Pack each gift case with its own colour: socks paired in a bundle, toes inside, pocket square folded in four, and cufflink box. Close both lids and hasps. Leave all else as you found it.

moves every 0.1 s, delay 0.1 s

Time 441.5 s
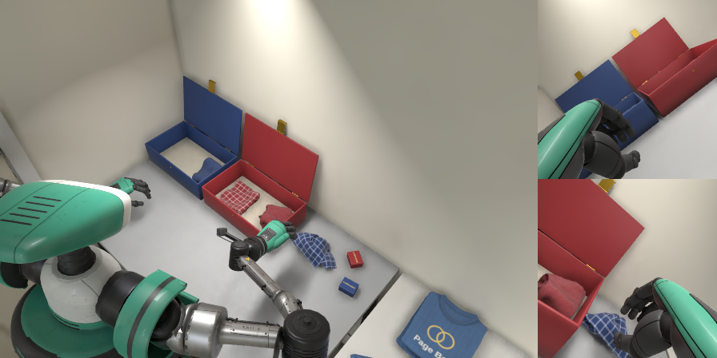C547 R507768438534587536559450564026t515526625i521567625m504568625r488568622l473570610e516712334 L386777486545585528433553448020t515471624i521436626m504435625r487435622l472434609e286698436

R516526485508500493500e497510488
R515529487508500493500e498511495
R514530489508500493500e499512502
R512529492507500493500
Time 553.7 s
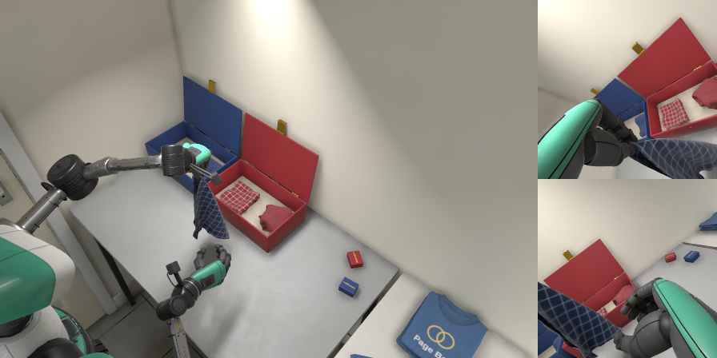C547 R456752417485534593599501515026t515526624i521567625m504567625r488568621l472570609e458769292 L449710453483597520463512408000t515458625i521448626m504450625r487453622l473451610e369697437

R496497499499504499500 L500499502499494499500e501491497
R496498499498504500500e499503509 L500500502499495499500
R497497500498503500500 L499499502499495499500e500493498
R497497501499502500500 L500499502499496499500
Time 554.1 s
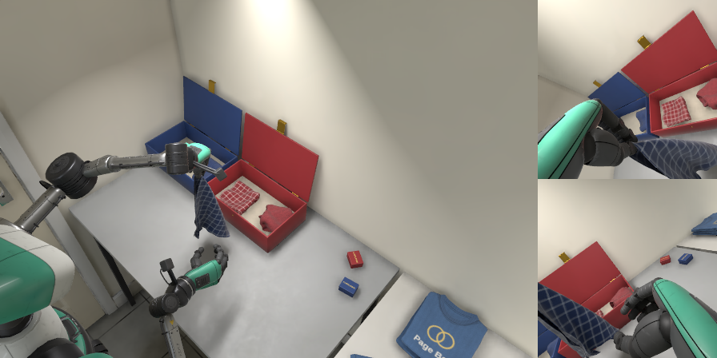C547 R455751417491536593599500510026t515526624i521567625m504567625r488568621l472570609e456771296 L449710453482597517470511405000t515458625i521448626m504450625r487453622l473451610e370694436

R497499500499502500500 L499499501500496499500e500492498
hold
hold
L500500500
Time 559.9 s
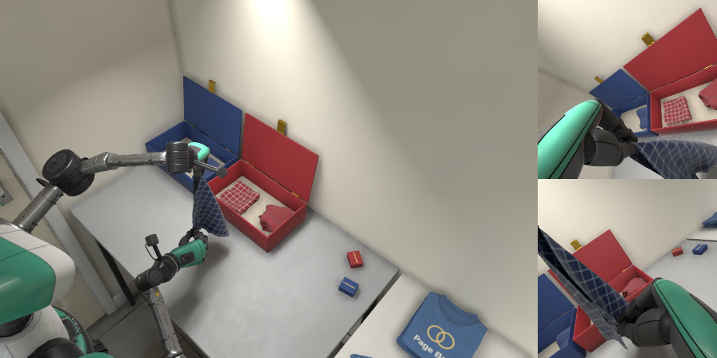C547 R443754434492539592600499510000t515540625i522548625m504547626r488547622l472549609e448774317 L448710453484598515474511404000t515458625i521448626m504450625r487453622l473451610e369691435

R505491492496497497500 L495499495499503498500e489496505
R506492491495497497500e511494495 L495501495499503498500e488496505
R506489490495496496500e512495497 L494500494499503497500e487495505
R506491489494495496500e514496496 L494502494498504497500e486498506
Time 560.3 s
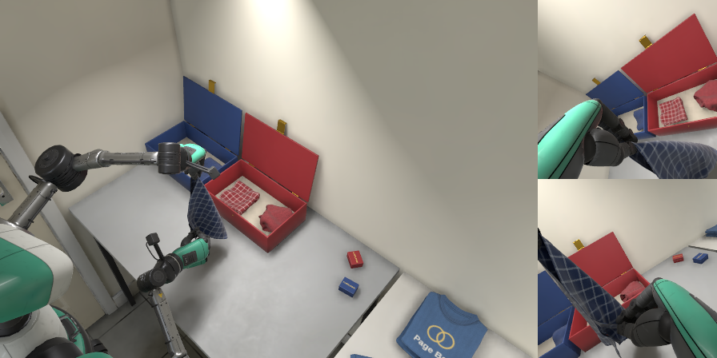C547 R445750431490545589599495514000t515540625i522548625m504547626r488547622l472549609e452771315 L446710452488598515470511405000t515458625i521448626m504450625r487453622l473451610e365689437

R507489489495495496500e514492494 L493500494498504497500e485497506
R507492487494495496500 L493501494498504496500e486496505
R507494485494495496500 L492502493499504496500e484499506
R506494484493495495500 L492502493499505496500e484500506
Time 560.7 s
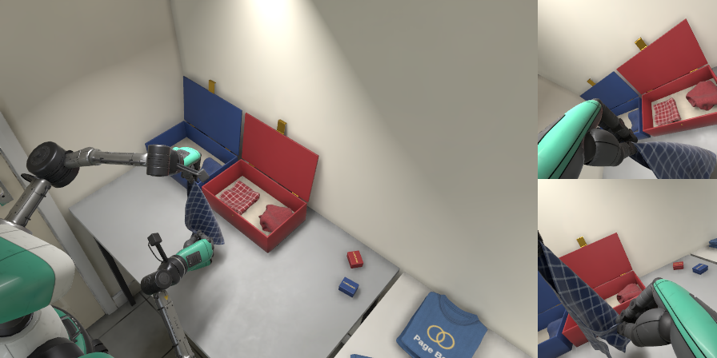C547 R448747425486552584597491521000t515540625i522548625m504547626r488547622l472549609e457769312 L444711449493599513466510407000t515458625i521448626m504450625r487453622l473451610e359688439

R507494485493495495500 L492503493498505497500e483501506
R508493486493494495500 L492503493497505497500
R508493485492494495500 L491504493498505496500
R507492485492494494500 L491505492498505496500
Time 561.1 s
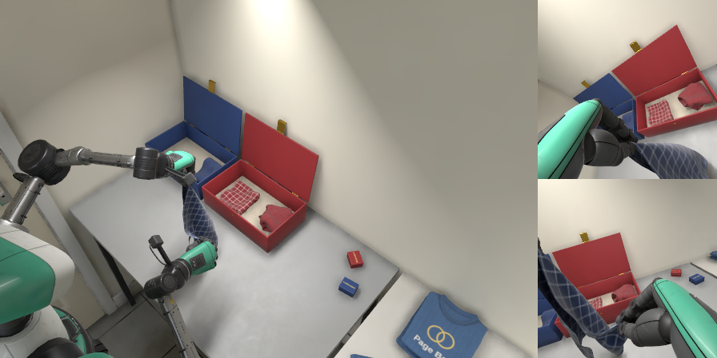C547 R450745419484561578595487530000t515540625i522548625m504547626r488547622l472549609e463765308 L441712446499599511460509409000t515458625i521448626m504450625r487453622l473451610e352688442

R506492486492494494500 L491505492498505496500
R507492487492494495500 L491505492498505496500
R507492487492494495500 L491506492498505496500
R506491487492494495500 L491507492498505496500
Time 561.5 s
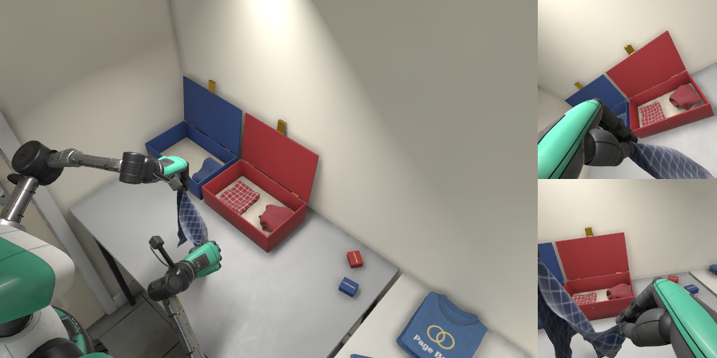C547 R453742413483570569591484539000t515540625i522548625m504547626r488547622l472549609e468760305 L437715443506599509454510412000t515458625i521448626m504450625r487453622l473451610e346691444

R506491488492494494500 L491508492498505495500
R505491489493494494500 L491507492498506495500
R505492490493494495500 L491508492498506496500
R504492491492494495500 L491509492498505496500
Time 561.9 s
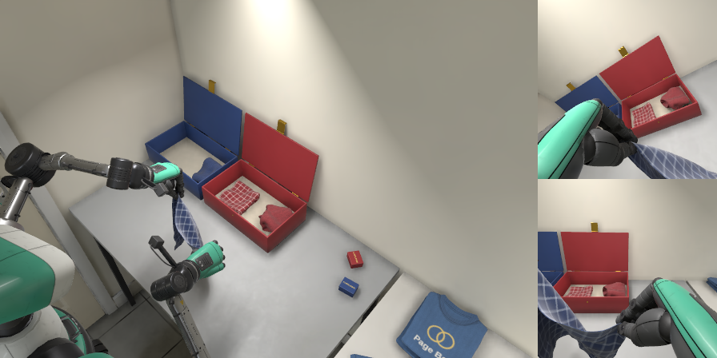C547 R455739408484578560586482548000t515540625i522548625m504547626r488547622l472549609e472755303 L434718439513599505448511415000t515458625i521448626m504450625r487453622l473451610e339695446

R504492492492494495500e510485500 L491509493498505496500
R503492492492494495500 L491509493498505496500
R503492492493494495500 L492509493498505496500
R503493492493494495500 L492510493498505497500
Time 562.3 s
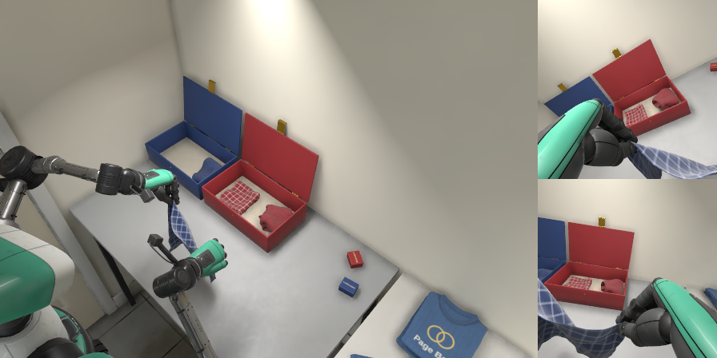C547 R457737404484585550580482557000t515540625i522548625m504547626r488547622l472549609e476749303 L431721436519598502443512419000t515458625i521448626m504450626r487453622l473451610e332698447

R502493493494495495500 L493510493498505497500
R502493494494495496500 L493509494498504497500
R501494496494495496500 L493509494498504496500
R501495496494495496500 L493508494499504496500
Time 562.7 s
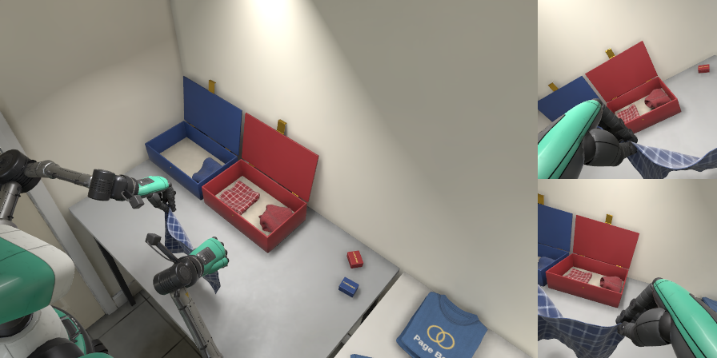C547 R458734401486590541575482564000t515541625i522548625m504548626r488547622l472549609e478745304 L428725434523597498438513422000t515458625i521448626m504450626r487453622l473451610e325702448

R500495497495496496500 L494509494499504497500
R501495497495497497500 L494508495499503498500
R500496497495497497500 L495508495499503498500
R500497498496497497500 L496507496499503498500
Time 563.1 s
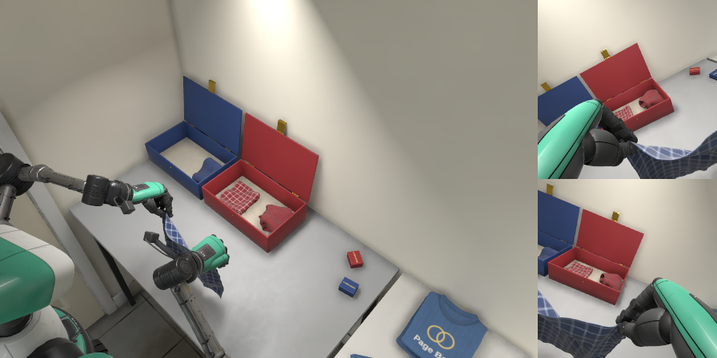C547 R458732400489594534570484569000t514541625i522548625m504548626r488547622l472549609e480742306 L426729431527596495435514425000t515458625i521448626m504450626r487453622l473451610e320705447

R500497499497497497500 L496506497499502498500
R499497499497497498500 L497504498499502498500
L498502498
hold
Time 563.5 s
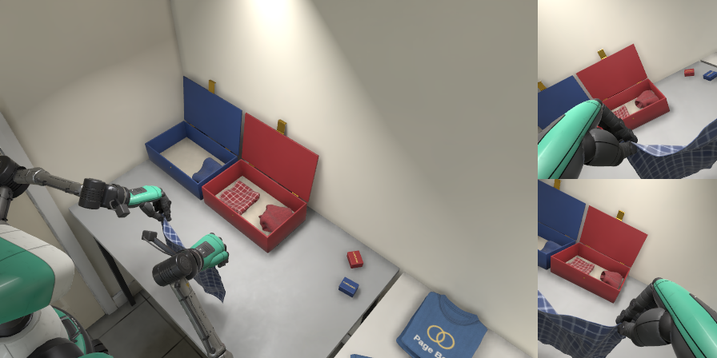C547 R458731399491595529567484573000t514541625i522548625m504548626r488547622l472549609e480740307 L425731430529595493433515427000t515458625i521448626m504450626r487453622l473451610e316707447

hold
L500500500
hold
hold
hold
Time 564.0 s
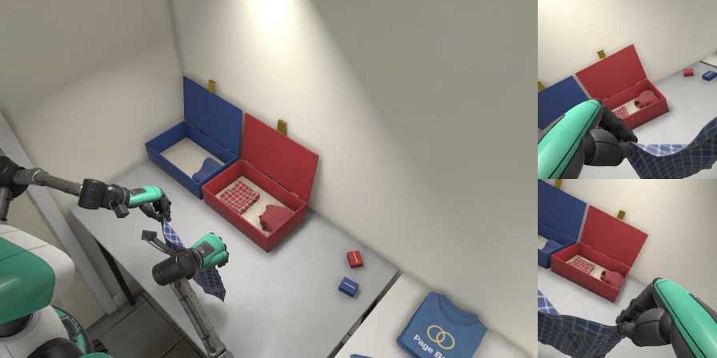C547 R458731399491595529567484573000t514541625i522548625m504548626r488547622l472549609e480740308 L425731430529595493433515427000t515458625i521448626m504450626r487453622l473451610e315707447

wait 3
R497500495 L495500496500500501500
R493500489499500501500 L490500492499500501500
R489501485498500502500 L487500488499500502500
R488501484498500502500 L486501487498500502500
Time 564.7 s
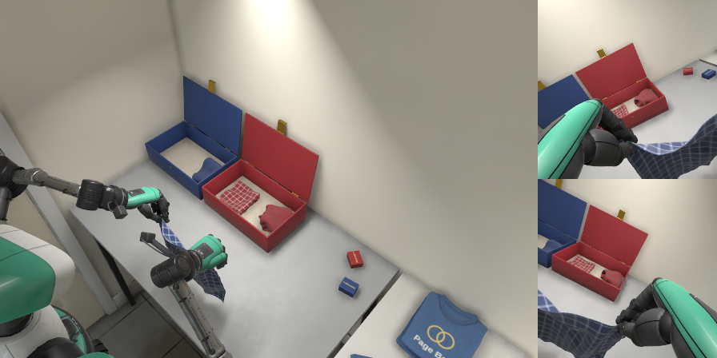C547 R457732397491595528567485573000t514541625i522548625m504548626r488547622l472549609e480740307 L423731429529596493433515427000t515458625i521448626m504450626r487453622l473451610e314707446

R489502484498500502500 L485503487498500502500
R489503485497500502500e504494491 L486504488498500502500
R490504487497500502500e505490490 L487506489498500503500
R492505489497500502500e504491490 L490506491498500503500
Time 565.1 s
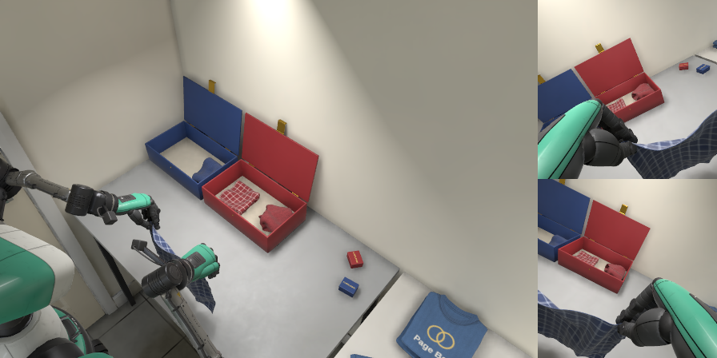C547 R452733391488596526567489573000t514541625i522548625m504548626r488547622l472549609e481740304 L417733423526596490433511427000t515458625i521448626m504450626r487453622l473451610e311707445

R495507493498500502500e501497492 L493508494498500502500
R499510497498500502500 L497511498498500502500
R503516502498500502500 L502517503498500502500
R506521506498500502500 L506521506498500502500
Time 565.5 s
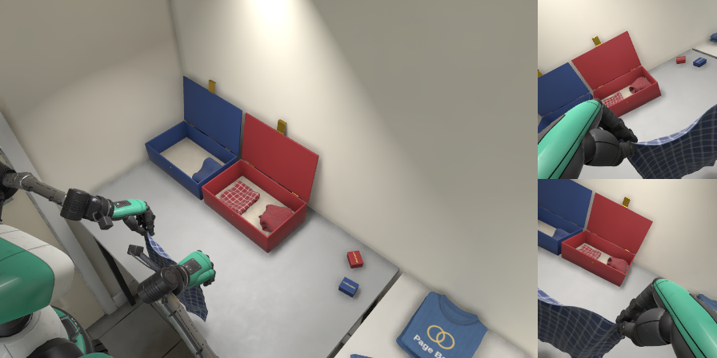C547 R450735388485596523568493573000t515541625i522548625m504548626r488547622l472549609e482738300 L414736421523597488433507426000t515458625i521448626m504450626r487453622l473451610e310707445

R508524509498500501500 L509523509498500501500
R509525511498500501500 L510524510498500501500
R511523512498500502500 L511523512498500502500
R512521513498500502500 L511521513498500502500
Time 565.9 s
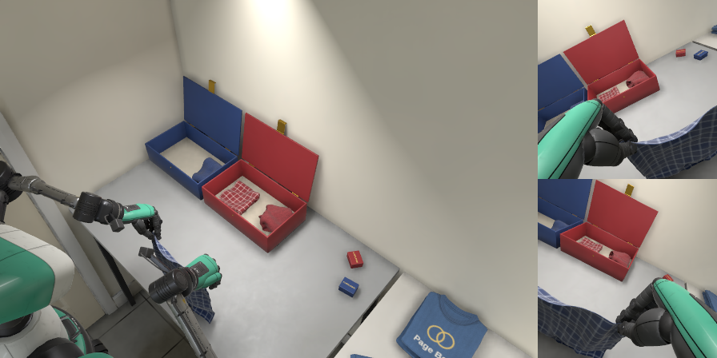C547 R453745391483597520568496573000t514541625i522548625m504548626r488547622l472549609e480741298 L417745424521597485433503426000t515458625i521448626m504450626r487453622l473451610e311711446

R513520514498500502500 L513520514498500502500
R513520515498500502500 L514520515498500501500
R515519516e495510506 L515520516498500502500
R515519517498500501500 L515518517498500502500e511504503
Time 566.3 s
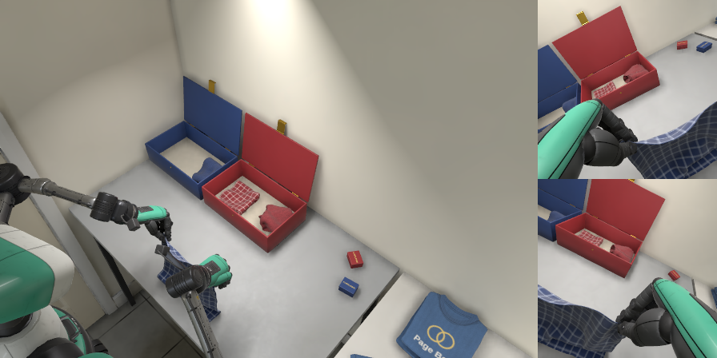C547 R458753396480597517568501574000t514541625i522548625m504548626r488547622l472549609e479744298 L422754429518597482432499426000t515458625i521448626m504450626r487453622l473451610e315714446

R516519518498500502500 L516518517498500502500e512503503
R516518518498500502500 L516517518498500501500
R516518517498500502500 L516519517498500501500
R515518516498501502500 L515518517498500502500
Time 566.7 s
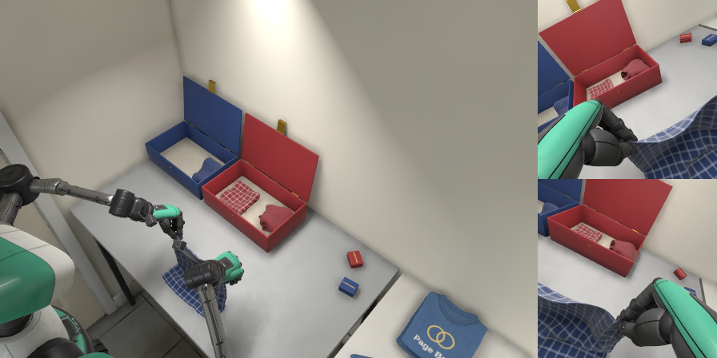C547 R464761403478596514568505574000t514541625i522548625m504548626r488547622l472549609e477747302 L428762436515597479432495427000t515458625i521448626m504449626r487453622l473451610e320716447

R515518516498501502500 L515518517498500502500
R515517516498500502500 L515517516498500502500
R514517516 L515517516498500501500
R514516516499500501500 L514516515498499502500
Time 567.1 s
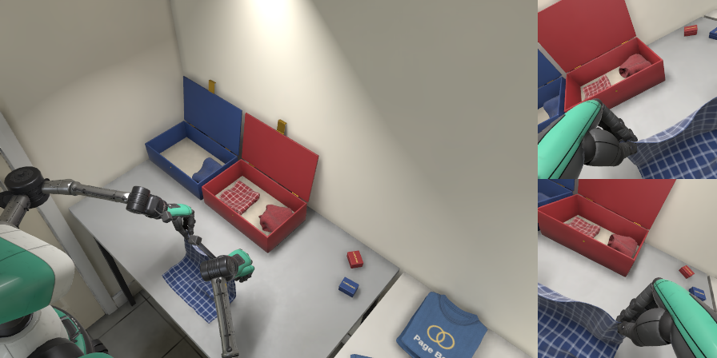C547 R470769410474596511568510573000t515541625i522548625m504548626r488547622l472549609e476749306 L434769443512596476432490427000t515458625i521448626m504449626r487453622l473451610e326719448

R514516515498500502500 L513516515498499502500
R514514515498500502500 L513515514498500502500
R513514514498501502500 L513515515498500501500
R512513514498501501500 L513513514498500501500e515502499
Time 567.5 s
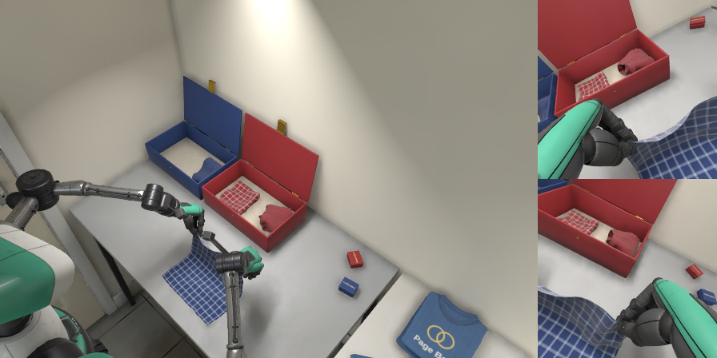C547 R476775416472596508567514573000t515541625i522548625m504548626r488547622l472549609e475750312 L440776449509596473433486427000t515458625i521448626m504449626r487453622l473451610e333722448

R511512513499500501500 L512512513498500501500
R511511513499500501500 L511511512499500501500
R511512511499500501500 L510512511499500502500
R510510511499500501500 L510510511499500501500
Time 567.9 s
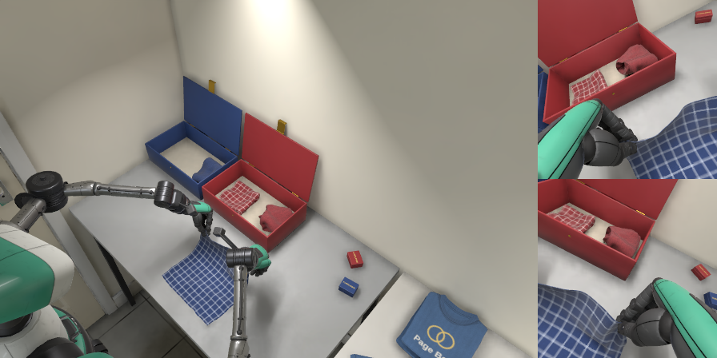C547 R481780421470595505567517572000t515541625i522548625m504548626r488547622l472549609e473749317 L444781454508595470433483428000t515458625i521448626m504449626r487453622l473451610e339723447

R509509509499500501500 L509509510499500501500
R508507509499501501500 L508508509499499501500
R506506507 L507506507499499501500
R505505506499500500500 L505505506
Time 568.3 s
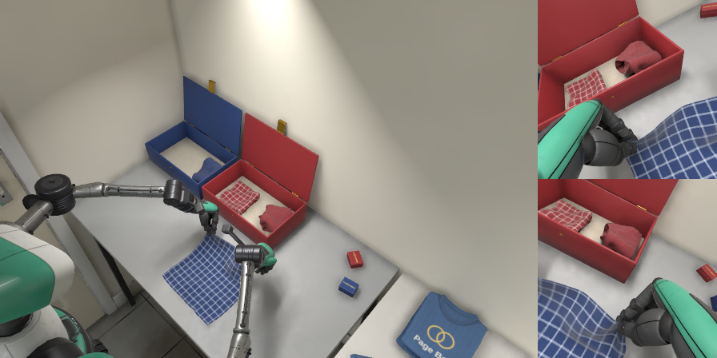C547 R484785425468595504566520572000t515541625i522548625m504548626r488547622l472549609e472749322 L448785458506595469434480428000t515458625i521448626m504449626r487453622l473451610e344725446

R503503503 L503503504500500500500
hold
hold
R500499500 L500499499
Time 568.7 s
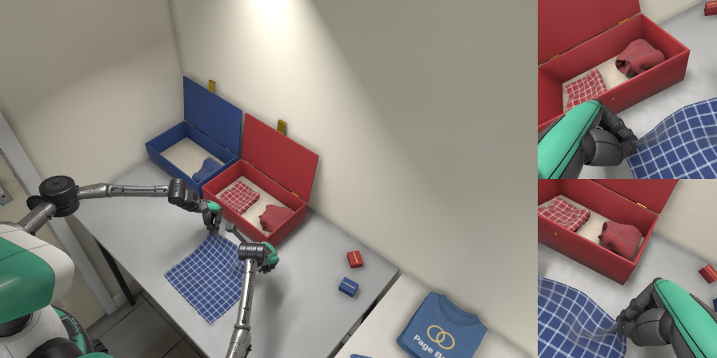C547 R486786427468595503566521572000t515541625i522548625m504548626r488547622l472549609e472749324 L450787460505595468434479428000t515458625i521448626m504449626r487453622l473451610e347725446

hold
hold
hold
R498498498501500499500 L499497498501500499500
R497495496502500499500 L497495497502500498500
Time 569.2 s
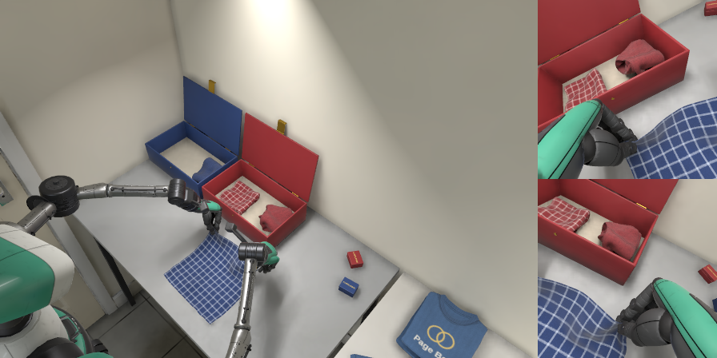C547 R486786427468595503566520572000t515541625i522548625m504548626r488547622l472549609e472749324 L450787460505595468434479428000t515458625i521448626m504449626r487453622l473451610e347725446

R496493495503500498500 L496493496502500498500
R495492494503500497500 L495492495503500498500
R494492493503500496500 L495491494504500497500
R494492492503501496500 L494492494504500497500
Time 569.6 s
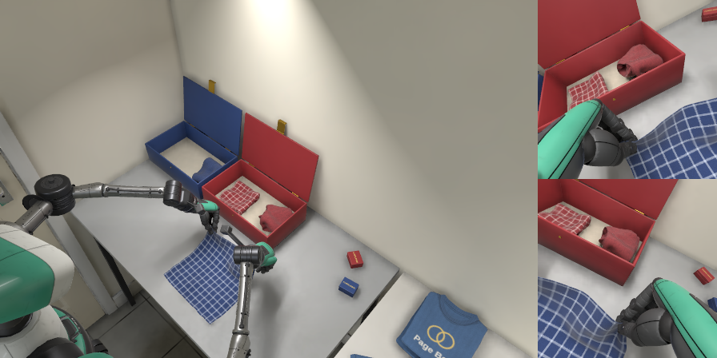C547 R484783425471595507567515573000t515541625i522548625m504548626r488547622l472549609e472749321 L448784458508596472433484427000t515458625i521448626m504449626r487453622l473451610e343725446

R493491492504501496500 L493492493504501496500
R492491491504500496500 L492491492504501496500
R490491490505500496500 L492490490505501496500e484495502
R490492488505500495500 L491490490506500495500e484494502
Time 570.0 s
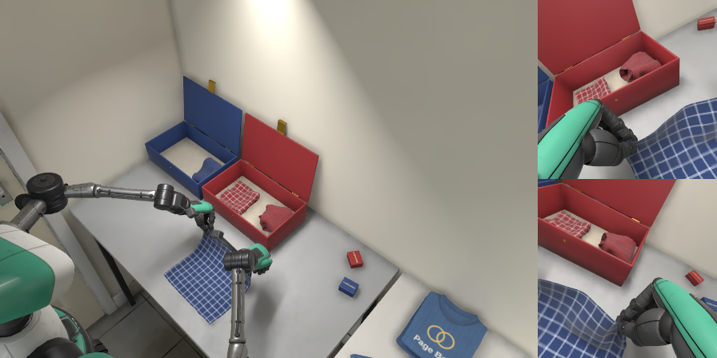C547 R482780422477597512568507573000t514541625i522548625m504548626r488547622l472549609e473751315 L446780456513597478432492427000t515458625i521448626m504449626r487453622l473451610e338724447

R489493487505500495500e504501480 L490491489506500495500
R488493487505500495500 L489492488506500495500
R487494486505500495500 L489493487506501495500
R487495486506500494500 L488494487506501495500
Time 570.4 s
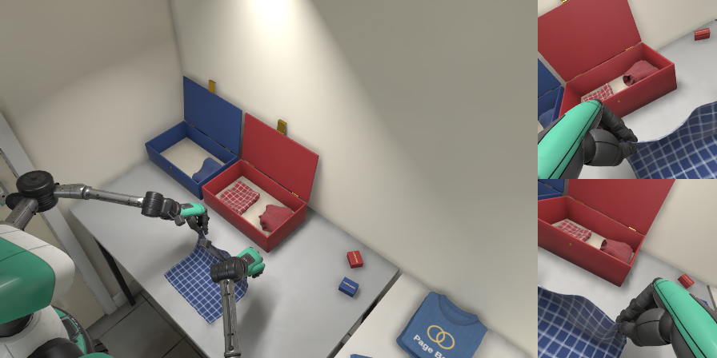C547 R477777417484597520569497572000t514541625i522548625m504548626r488547622l472549609e474752308 L442777451520597486432504427000t515458625i521448626m504449626r487453622l473451610e331722448

R488496485506501494500 L487495486506500494500
R487498485506501494500 L486497485506500494500
R487499484506500494500 L486499485507500494500
R486500484506500493500 L487500485507500494500
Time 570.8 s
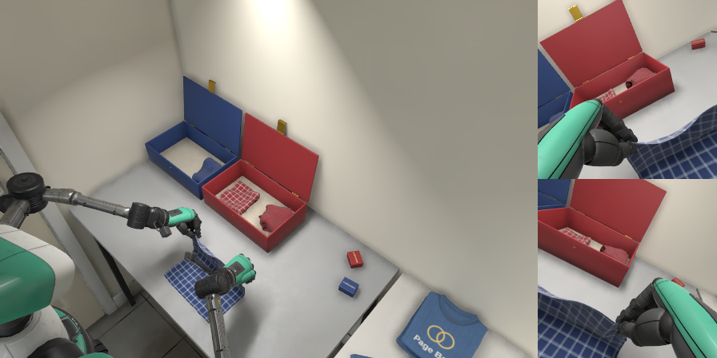C547 R472775411493596528569484571000t514541625i522548625m504548626r488547622l472549609e474753299 L437775446528596494432516428000t515458625i521448626m504449626r487453622l473451610e324724447

R486501485506500493500 L487502484507501494500
R486503485506501494500 L486503484507501494500
R487505485506501494500 L486505485507500494500
R487506485507501494500 L487507486507500494500
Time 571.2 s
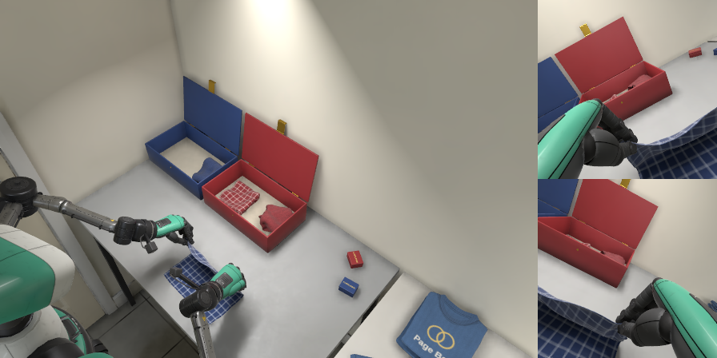C547 R467776406502593536567472569000t514541625i522548625m504548626r488547622l472549609e472754291 L432776440536593504434528431000t515458625i521448626m504449626r487453622l473451610e317726446

R487508485507500493500 L488508486507500494500
R487509486506500493500 L488509487506500494500e490506496
R488510487506501493500 L489510488506500494500
R489510488506501494500 L490511488507500494500
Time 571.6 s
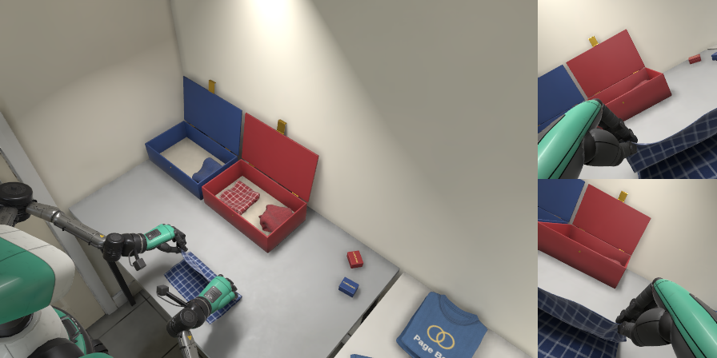C547 R463779400511589544564460565000t514541625i522548625m504548626r488547622l472549609e469756282 L427779435543589512436540434000t514458625i521448626m504450626r487453622l473451610e312729444

R490511489506501494500e492501485 L490512489507500494500
R491511489506501494500 L490512489506500494500
R490512490506500494500 L491512490506500494500
R491513490506500494500 L492512491506500494500
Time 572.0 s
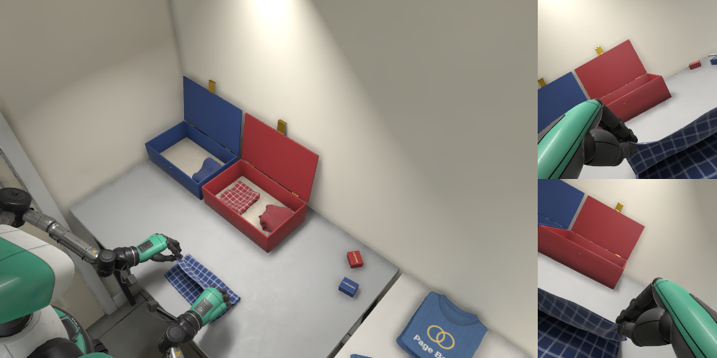C547 R459783396520584551561449561000t514541625i522548625m504548626r488547622l472549609e465757276 L423784431551584520440551438000t514458625i521448626m504450626r487453622l473451610e309733441

R493512492505501494500 L493513493506500495500
R494512493505501495500 L494513493505500495500
R494512494505501495500 L495513494505500495500
R494512494505500495500 L495512494505500495500
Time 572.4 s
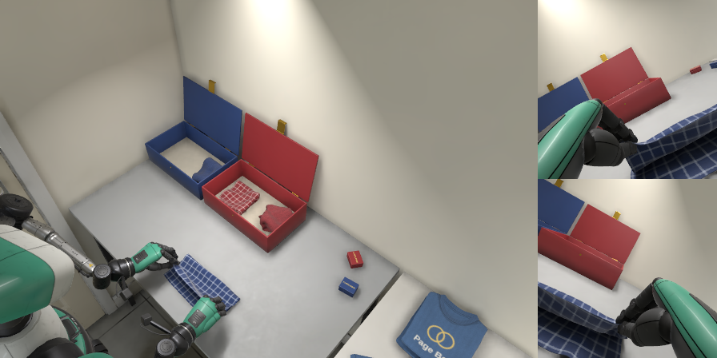C547 R456788393526578557557440557000t514541625i522548625m504548626r488547622l472549609e461759272 L421789428557578527444560443000t514458625i521448626m504450625r487453622l473451610e308738439

R495511495504500495500 L496512495504500496500
R496512496504501496500 L496511496504500496500
R496510497504501497500 L497510498504500497500
R497510497503500497500 L497509497503501497500
